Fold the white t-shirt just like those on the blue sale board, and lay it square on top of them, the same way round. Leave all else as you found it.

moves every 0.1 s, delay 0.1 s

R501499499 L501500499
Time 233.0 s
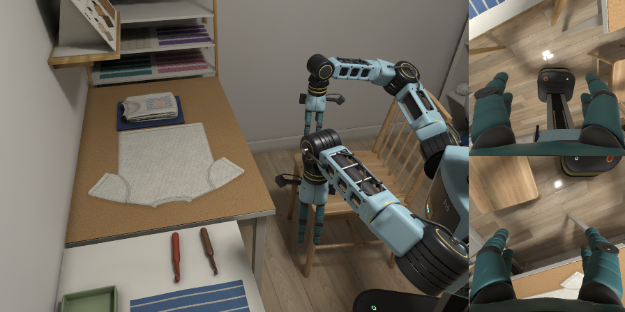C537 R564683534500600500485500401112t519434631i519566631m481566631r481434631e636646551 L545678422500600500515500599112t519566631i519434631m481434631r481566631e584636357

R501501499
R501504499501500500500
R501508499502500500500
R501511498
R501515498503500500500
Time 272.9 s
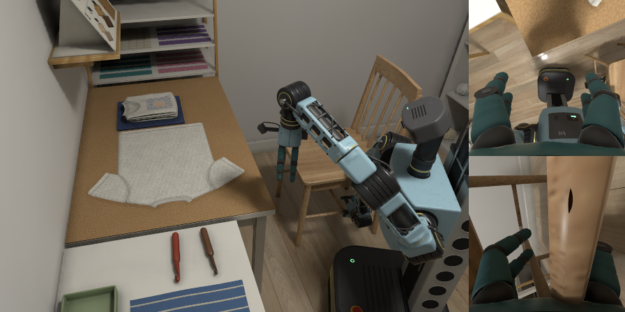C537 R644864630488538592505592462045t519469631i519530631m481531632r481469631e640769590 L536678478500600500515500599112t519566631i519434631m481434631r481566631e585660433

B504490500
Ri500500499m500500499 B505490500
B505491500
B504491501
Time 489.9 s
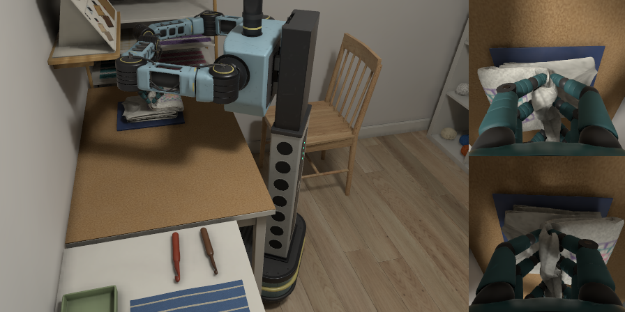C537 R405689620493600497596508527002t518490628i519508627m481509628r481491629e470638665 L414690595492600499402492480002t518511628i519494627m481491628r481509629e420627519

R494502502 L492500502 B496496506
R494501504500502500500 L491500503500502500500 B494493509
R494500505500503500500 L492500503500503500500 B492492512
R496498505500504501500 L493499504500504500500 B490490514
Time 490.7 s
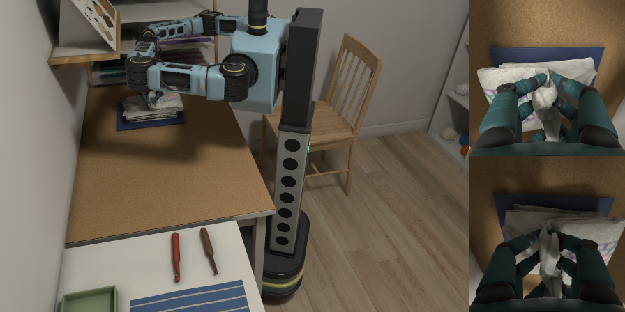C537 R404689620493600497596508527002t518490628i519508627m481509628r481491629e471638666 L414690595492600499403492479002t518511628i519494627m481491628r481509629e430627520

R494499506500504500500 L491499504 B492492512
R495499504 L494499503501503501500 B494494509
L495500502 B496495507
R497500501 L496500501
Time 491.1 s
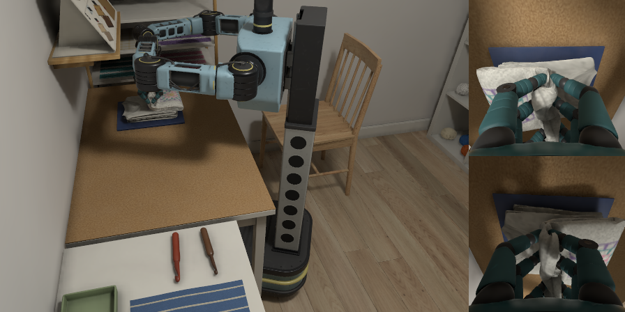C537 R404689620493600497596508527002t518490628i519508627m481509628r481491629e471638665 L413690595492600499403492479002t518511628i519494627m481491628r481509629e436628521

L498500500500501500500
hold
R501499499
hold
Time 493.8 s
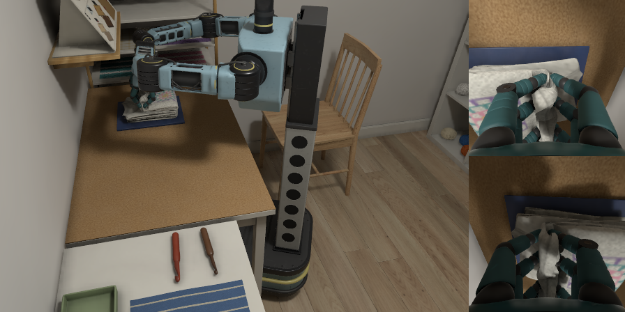C537 R398694619483598495595518526002t518490628i519508627m481509628r481491629e471640665 L405694593483598497404482479002t518511629i519494627m481491628r481509629e437629522

hold
Rm500470481 L500501499500500501500
R501501499t500520489
Ri500472482
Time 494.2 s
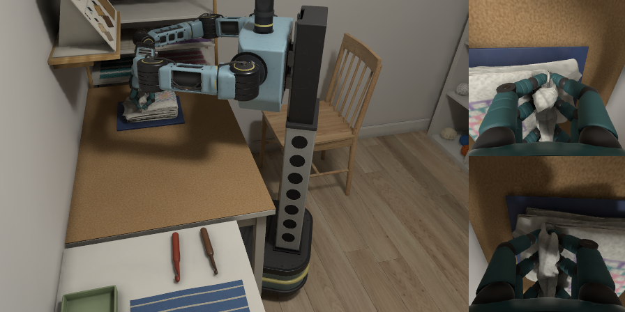C537 R397695619482598494595519526002t518490629i519508627m481509628r481491629e471641665 L404695593481598497404481479002t518511629i519494627m481491628r481509629e437629522

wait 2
R499499499 L499499498m500530480
R498497498499500500500r500531479 L498498497
R497497497 L497498497
R497497497m500471481r500531480 L496498497500500501500i500527483m500530481
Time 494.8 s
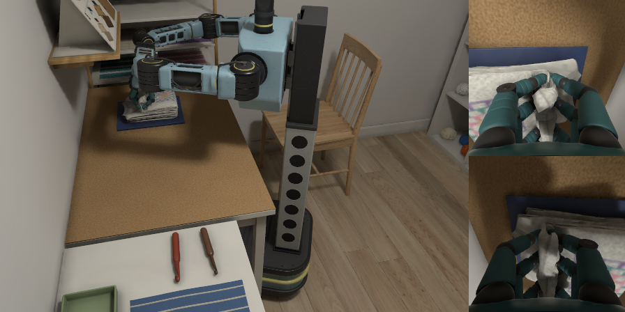C537 R397695619482598494595519526002t518490629i519508628m481509628r481491629e471641665 L404695593481598496404481479002t518511629i519494627m481491628r481509629e437629522

R497497497500500502500t500514493i500480489m500478488r500523487 L497497497500500502500t500485493i500519489m500523487r500477486
R498496497500500503500t500502499i500497499m500495498r500506497 L498496498499500503500t500498499i500502499m500505498r500495497
R498496498499500504500t500493502i500509503m500508502r500493501 L498496498499500504500t500506502i500490503m500492502r500508502
R498497498499500504500t500489502i500514503m500513503r500488502 L498497498t500510503i500485504m500488503r500512503
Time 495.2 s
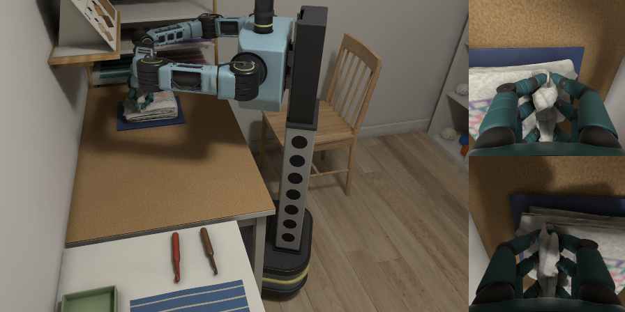C537 R396694618481598494594520526003t518489629i519508628m481509628r481490629e470641664 L402694592480598496405479479002t518512629i519493627m481490629r481510629e437629522

R497498499t500489502i500514503m500514503r500488502 L497498498499500503500t500511503i500484504m500487503r500513502
R497499498499500503500t500492501i500514502m500514502r500490501 L497499498499500503500t500508501i500488502m500487502r500510501
R497499498500500503500i500511501m500512501r500495500 L497499499499500503500t500504500i500494501m500489501r500505500
R497499498500500503500t500496500i500511500m500512500r500496500 L497499499499500503500t500504500i500496500m500488500r500504500
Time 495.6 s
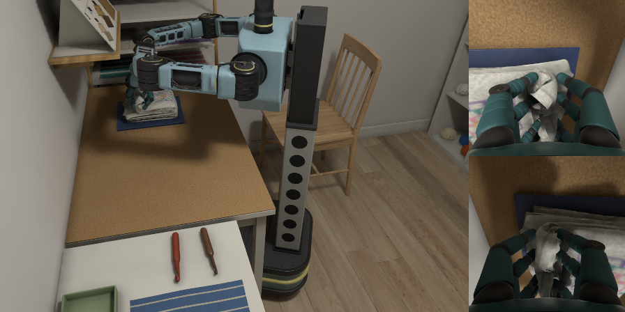C537 R395694618477597493594524526028t518478631i519522631m481521631r481478631e471641665 L401694592476597495405476479028t518523632i519478631m481479631r481522631e437628522

R498499498500500503500i500508500 L497499499500500503500t500502500
R498498498499500503500t500496500i500508499m500510499r500496500 L497499499500500503500t500504500i500495500m500491500r500504500
R498499498499500503500 L498499498500500503500m500493500
R497498499499500503500t500496500i500506499m500508500r500495500 L498499498499500503500t500505499i500494499m500492499r500505499
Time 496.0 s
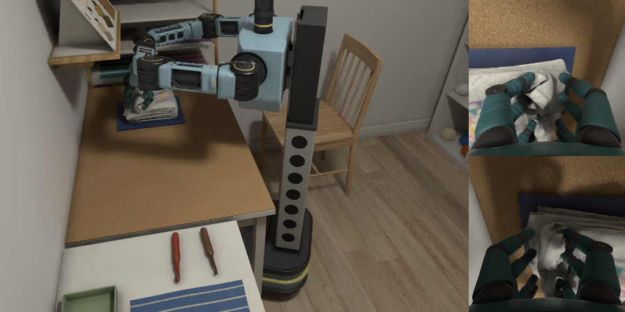C537 R394693617474596492593527526042t518473631i519532631m481531631r481474631e471641665 L400693591473596495406473479036t518526632i519474631m481469631r481526631e437627522

R497499499499500503500r500496500 L497498499i500495499
R497498499i500502500 L497498499499500503500i500495500r500503500
R498499499500500502500m500503500 Lt500501500i500497500m500497500
Rt500499500i500498500m500501500 Li500498500m500499500
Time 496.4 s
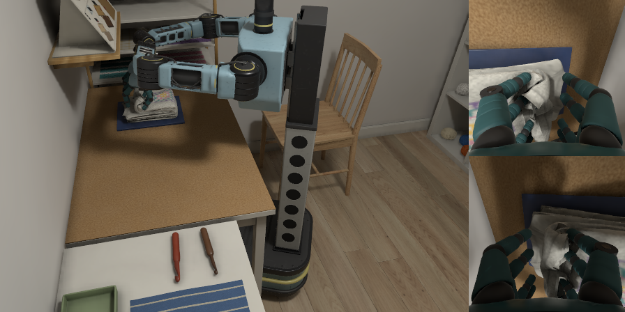C537 R392693617472595491592530525051t518470631i519537630m481536631r481470631e471641665 L399693591471595494407470479046t518531631i519468631m481464630r481530631e437627522

Ri500497501m500500501 Lm500501501
Ri500496501m500498501 Lm500502501
Ri500496501m500498501 Li500501500m500502501
Ri500496500m500497500 Lm500503500
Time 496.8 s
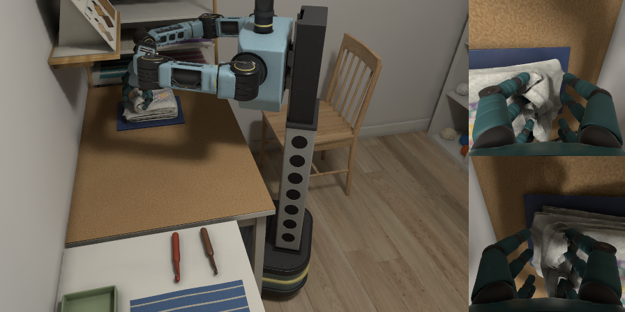C537 R392693617471595491592531525049t518469631i519534631m481535631r481469631e471641665 L398693591470595493407469479048t518531631i519467631m481465631r481531631e437627522

hold
Ri500497500m500498500 Lm500502500
Rm500498500 L501500499i500501500m500502500
R501500500 L500500499
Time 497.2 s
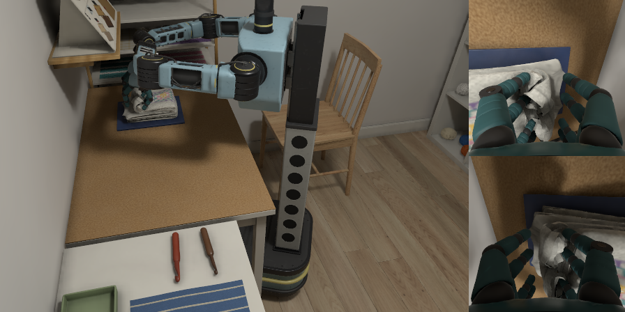C537 R392693617471595491592531525046t518469631i519531631m481532631r481469631e471641665 L398693591470595493407469479047t518531631i519468631m481468631r481531631e437627522

Lm500502500
Li500501500
Ri500501500 L501500499
hold
Li500501501
Lm500500501
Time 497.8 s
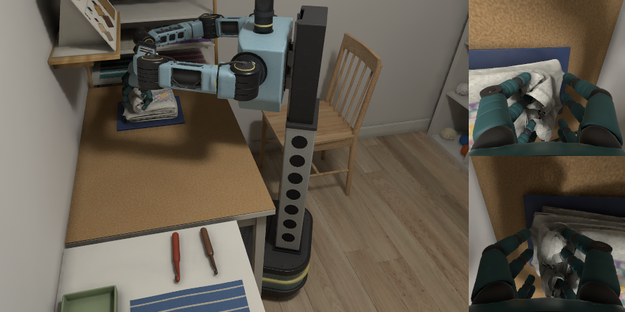C537 R392693617471595491592531525045t518469631i519530631m481531631r481469631e471641665 L398693591470595493407469479046t518531631i519469631m481470631r481531631e437627522

hold
R501499499500499501500
R500499499 L500499499
R499499499499499502500 L499499499500501501500
R497500498499500502500 L497500498500501502500i500500499m500499499
R496501498499500503500 L495501498500500503500
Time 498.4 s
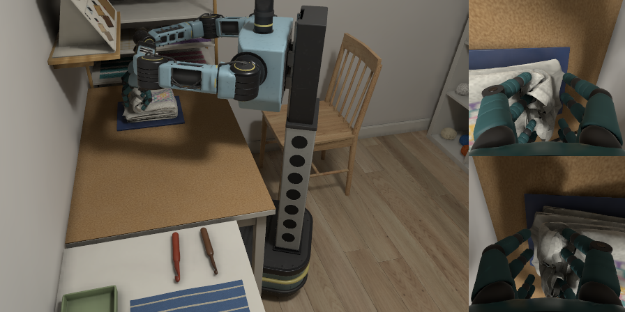C537 R392693617470595491591532526045t518469631i519530631m481531631r481469631e471641666 L398693591469595494407469480046t518531631i519469632m481470632r481531631e437627522

R494501498 L494501498500500503500
R494501498500500503500 L493501497499500503500
R493501497500500503500i500501500 L493501497499500503500
R493501497499500503500 L494501497499500503500
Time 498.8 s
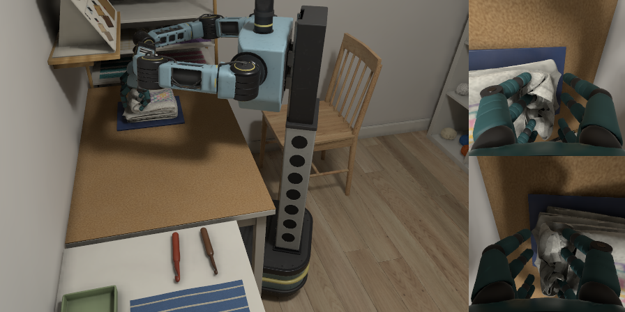C537 R390693617467594490590534526045t518469631i519531631m481531631r481469631e471642665 L396693590467594493408466480046t518531631i519469631m481469631r481531631e437627522

R493501497499500503500 L494501497499500503500
R493501498499500503500 L493501498499500503500
R493501498500500503500 L493501498499500503500
R493501498499500504500 L493501498500500503500
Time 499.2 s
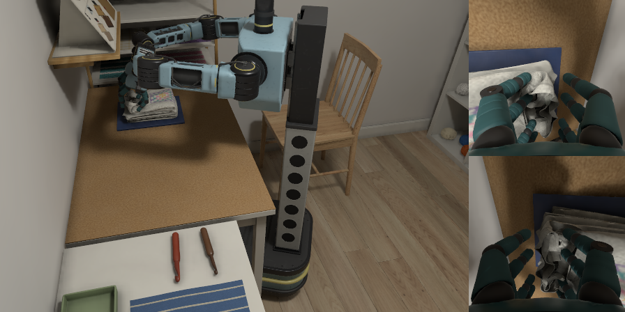C537 R387693616465593489589537526046t518469631i519531631m481531631r481469631e471642664 L394693590464593492409463480046t518531631i519469631m481468631r481531631e437627522

R493501497 L493501497500500503500
R493501497499500504500 L492502497500500504500i500500501
R493502497499500504500 L492502497499500504500m500501501
R493502498499500504500 L492501497499500504500
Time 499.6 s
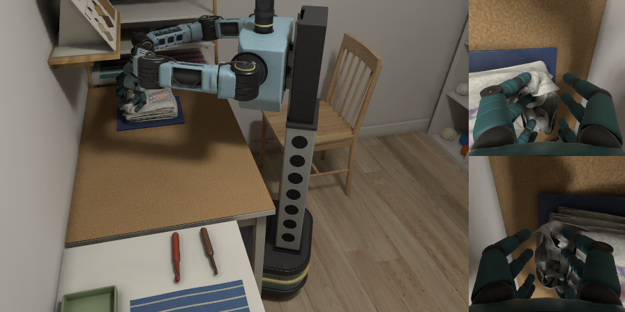C537 R385693615462592488588540525046t518469631i519532631m481531631r481469631e470642664 L391694589461592492410460480047t518531631i519469631m481468631r481531631e437627523

R493502498499500504500 L493501497499500504500
R492502498500500504500i500499499 L492502497499500504500
R492502497500500504500 L492502497
R492502497499500504500 L492502497499500504500
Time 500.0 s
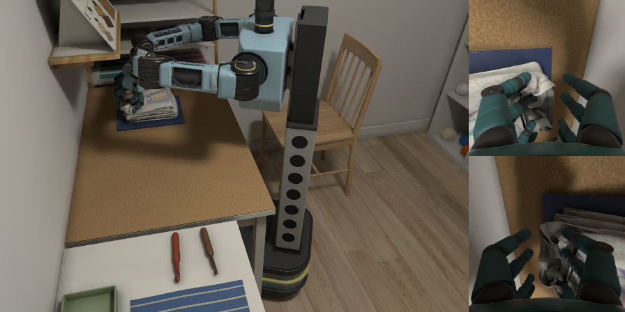C537 R383694615458590487587543525046t518469631i519531631m481531631r481469631e470643663 L389694589458590491412457481047t518531631i519468632m481470631r481531631e437627523

R492502497499500504500 L492502497499500504500i500501499
R492502498499500504500 L492502497499500504500m500499500
R492502498499500504500i500500501m500501500 L491502497499500504500
R491502498500500504500 L491502497499500504500
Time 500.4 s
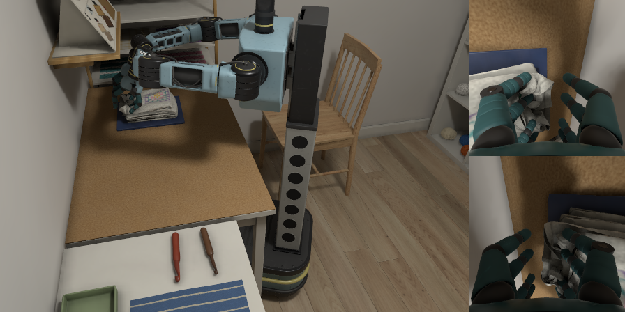C537 R380694614455588486585547525045t518469631i519530630m481531631r481469631e470643662 L387694588455589490413454481046t518531631i519469631m481469631r481531631e437627523

R491503497500501504500 L491502497
R491503497i500501501 L492503497499500503500
R491503497499500503500 L491503497499500503500
R501501500500500500500m500500501 L501501499500500500500
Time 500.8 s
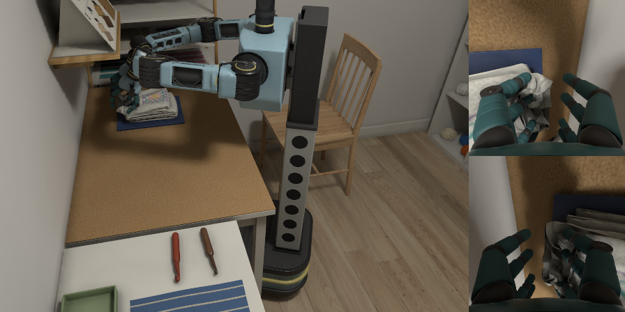C537 R378694613453587486584549524046t518469631i519531631m481531630r481469631e469644661 L385694588452587490415451482046t518531631i519469631m481469631r481531631e437628523

R503502500500500501500 L503501500500500500500i500500501m500499500
hold
Ri500501500 Li500499501m500497500
Li500498501
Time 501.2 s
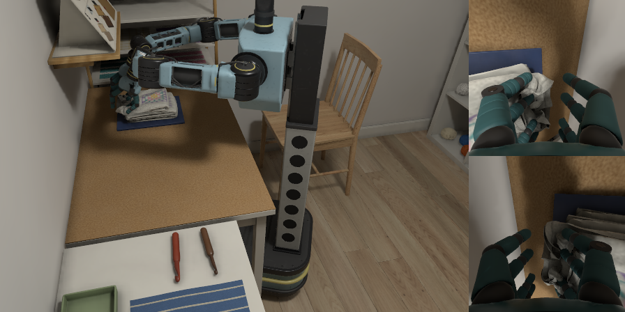C537 R378694613452587486583550524045t518469631i519530631m481530631r481469631e469644662 L385694588452587490415451482044t518531631i519471631m481471631r481531631e437627523

R501501500i500502500m500502501 L501501499i500497500m500496501
Ri500503500m500503501
R501501500500500501500 L501501499500500502500m500495501
R501500500m500504501 L501499499i500496500
R501496500i500503500 L501495499499499501500
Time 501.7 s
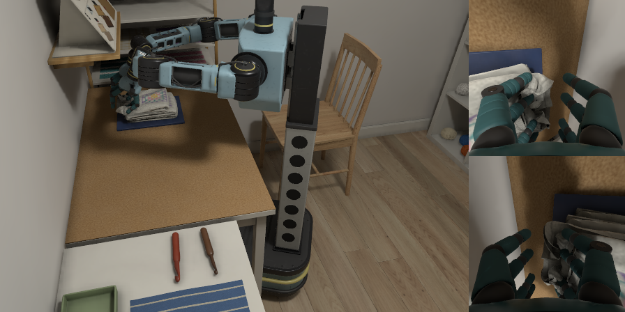C537 R378694613452587486583550524045t518469631i519530631m481529631r481469631e470644662 L385694588452587490415450482045t518531631i519471631m481471631r481531631e437627523

R502490500 L502490499m500495501
R503485501501501500500t500501500m500503501 L504484500t500499500i500499500m500498500r500499500
R505481501501501498500 L506481500500500499500i500501500
R508481502502500497500i500498500m500498500r500502500 L508480500501500497500i500502500m500502500r500498500
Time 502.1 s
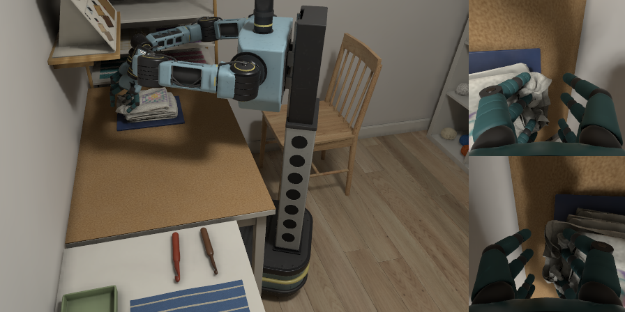C537 R379692614452586486583550524046t518469631i519532631m481532632r481469631e470643663 L385692588451586489416450481047t518531631i519468631m481468631r481531631e437626523

R512484502502500494500t500504499i500492499m500491498r500508499 L512483501501500494500t500496499i500508499m500508498r500492498
R516487503502500493500t500501500i500499500m500498499r500501500 L516487502502500492500t500499500i500501500m500501500r500499500
R520490504502500491500i500499500m500499499 L519490504502500491500i500501500m500501500
R522493505502500490500m500501500r500498500 L522493505502500491500t500500501m500499501r500502501
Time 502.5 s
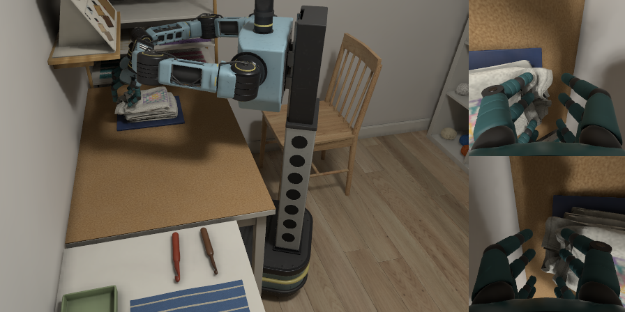C537 R382686615456589488585546524040t518472631i519528631m481528631r481473631e470640664 L388686588455589490413454481040t518528630i519472631m481472630r481527630e437624522

R522496505502500490500r500499500 L523495505502500491500
R522498505503500490500t500502500i500498500m500498500r500503500 L522498505502500490500t500499500i500502500m500502500r500498500
R522500504503500490500t500505499i500492499m500493499r500508499 L521500504502499490500i500501500m500501500r500499500
R521501504503500490500t500501500i500499500m500499500r500501500 L521502504502499490500t500499500m500501500
